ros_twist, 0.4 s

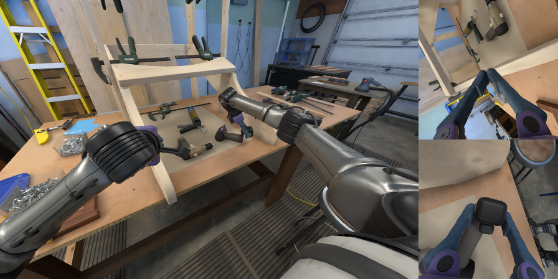R 573 -515 76, -28 -43 -86, -85 53 1, 52. L 484 -70 216, 80 -29 -53, -50 18 -85, 0. Camera 117 -43 460, 72 -40 -57, -48 -88 0

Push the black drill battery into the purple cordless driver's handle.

right_twist: {linear: {x: -0.054, y: -0.079, z: -0.020}, angular: {x: -0.03, y: 0.01, z: -0.57}}
right_gripper: {position: 0.042}
left_twist: {linear: {x: 0.000, y: 0.000, z: 0.000}, angular: {x: 0.00, y: 0.00, z: 0.00}}
left_gripper: {position: 0.000}
